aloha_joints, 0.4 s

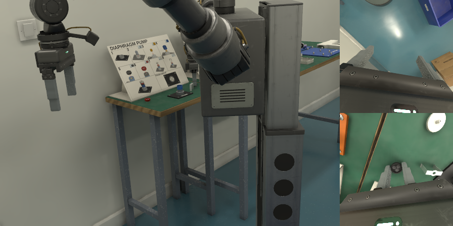R joints 10 104 -68 69 -37 32 74, 161 -830 18, 0 0 -100, -1 100 0, 28. L joints 149 41 -135 111 -75 38 148, 453 358 315, 0 0 -100, 0 100 0, 110. Torso joints 680. Base. Camera 133 1213 563, 8 -94 -33, -100 -6 -7
[2.607, 0.712, -2.358, 1.946, -1.306, 0.667, 2.588, 1.00, 0.171, 1.823, -1.187, 1.200, -0.651, 0.554, 1.287, 0.26, 0.680, 0.000, 0.000, 0.000]

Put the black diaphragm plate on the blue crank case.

[2.606, 0.713, -2.359, 1.945, -1.306, 0.667, 2.588, 1.00, 0.175, 1.831, -1.181, 1.206, -0.663, 0.555, 1.302, 0.00, 0.680, 0.000, 0.000, 0.000]
